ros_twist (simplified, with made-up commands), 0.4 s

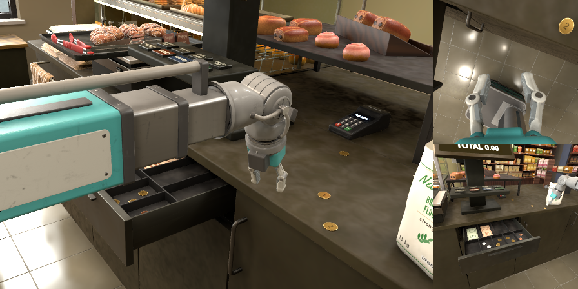R 188 -646 1100, 17 -29 -94, -86 -51 0, 39. Camera -363 -195 1499, 78 -47 -42, -49 -87 6

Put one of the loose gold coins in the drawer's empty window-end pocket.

twist: {linear: {x: 0.000, y: 0.000, z: -0.098}, angular: {x: 0.00, y: 0.00, z: 0.00}}
gripper: {position: 0.039}
